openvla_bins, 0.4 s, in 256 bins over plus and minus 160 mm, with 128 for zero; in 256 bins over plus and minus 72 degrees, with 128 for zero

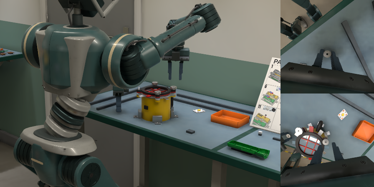R 147 -71 1962, -1 96 29, 100 3 -8, 32. L -95 65 2071, -1 96 28, -2 -28 96, 24. Base. Camera 659, 1 -96 -28

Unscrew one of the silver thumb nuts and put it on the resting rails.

127 130 129 128 154 135 73 128 128 128 128 128 128 91 128 128 128
